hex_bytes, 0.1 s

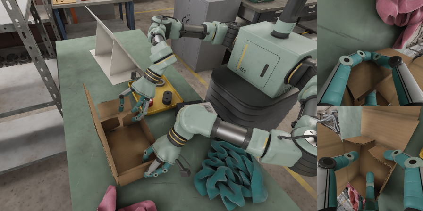R -95 513 476, -51 78 -36, 84 54 -2, 57, tips 0 -35 147, 34 20 147, -30 18 147. L -19 574 266, -53 79 -31, -32 -52 -79, 3, tips 0 7 146, 6 -1 145, -14 -6 144. Base. Camera 1460, 2 71 71, 100 -3 0

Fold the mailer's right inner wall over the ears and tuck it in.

8008008008008008009E6800800800800800800800800800800800800800800800DE9800800800800800800800800800800800800
